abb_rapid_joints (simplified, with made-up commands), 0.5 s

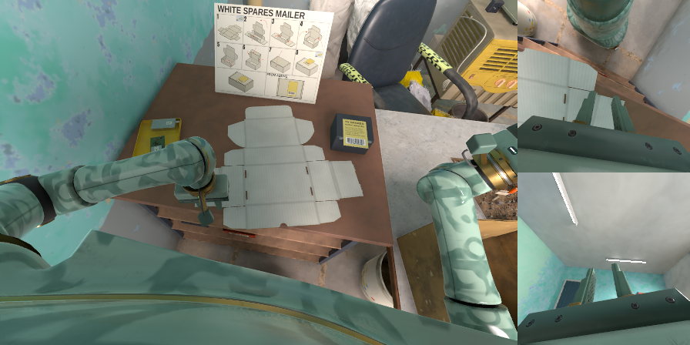R joints 10 21 -9 107 36 87 31, 422 -407 411, 20 -56 80, -96 4 27, 30. L joints 30 45 -57 129 89 -124 128, 294 187 83, 0 0 -100, -29 96 0, 30. Torso joints 391. Base. Head 13 59. Camera 113 16 612, 50 12 -86, 23 -97 0
T_ROB_R: MoveAbsJ [9.9,21.5,-9.0,106.9,36.0,87.1,31.0], v10, fine, tool0;
T_ROB_R: g_MoveTo 29.7;
T_ROB_L: MoveAbsJ [29.7,44.7,-57.2,129.4,89.1,-124.4,127.7], v10, fine, tool0;
T_ROB_L: g_MoveTo 29.6;
Set_torso [391.3];
Set_base [0.0,0.0,0.0];
Set_head [13.5,59.1];

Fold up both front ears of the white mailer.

T_ROB_R: MoveAbsJ [10.4,34.6,-21.2,107.1,28.3,43.2,33.9], v500, fine, tool0;
Set_base [0.0,0.1,0.0];
